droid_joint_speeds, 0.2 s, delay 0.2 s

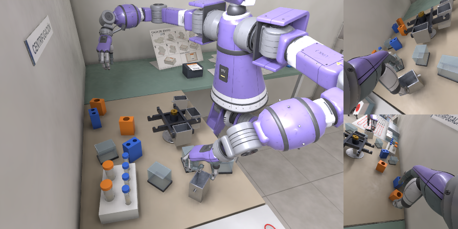R joints 97 87 -86 88 119 -66 -55, 410 -432 250, 0 0 -100, 64 77 0, 51, tips 15 14 124, 24 80 125, 7 80 126, -10 40 66. L joints 91 76 -105 105 113 -40 -54, 390 274 112, 0 0 -100, -42 91 0, 59, tips 15 -9 124, 24 -83 126, 6 -83 125, -10 -40 66. Torso joints 525. Base. Camera 733 610 657, -46 -68 -56, -83 56 0

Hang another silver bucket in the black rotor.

[0.00, 0.00, 0.00, 0.00, 0.00, 0.00, 0.00, 0.46, 0.000, 0.000, 0.000, 0.000, 0.000, 0.000, 0.000, 0.000, 0.000, 0.000, 0.000, 0.000, -0.02, -0.01, 0.00, -0.01, 0.00, 0.02, -0.01, 0.38, 0.000, 0.000, 0.000, 0.000, 0.000, 0.000, 0.000, 0.000, 0.000, 0.000, 0.000, 0.000, 0.000, 0.000, 0.000, 0.00]
